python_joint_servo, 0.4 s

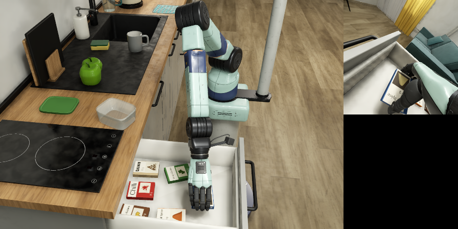R joints -61 46 27 97 -40 6 16, 64 607 82, -3 0 -100, -13 99 1, 94, tips 15 -11 123, 21 98 125, 4 99 125, -13 99 122, -27 92 108. Camera 67 1335 975, 12 -79 -60, -99 -14 -1
arm.servo_j([-1.060, 0.806, 0.475, 1.697, -0.694, 0.109, 0.275])
arm.gripper.move(0.094)
arm.move_thumb(0.015, -0.011, 0.123)
arm.move_index(0.021, 0.098, 0.125)
arm.move_middle(0.004, 0.099, 0.125)
arm.move_ring(-0.013, 0.099, 0.122)
arm.move_little(-0.027, 0.092, 0.108)

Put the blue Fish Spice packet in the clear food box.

arm.servo_j([-1.472, 0.556, -0.081, 1.844, -0.535, 0.047, 0.595])
arm.gripper.move(0.079)
arm.move_thumb(0.015, 0.009, 0.127)
arm.move_index(0.020, 0.087, 0.126)
arm.move_middle(0.004, 0.093, 0.125)
arm.move_ring(-0.013, 0.098, 0.122)
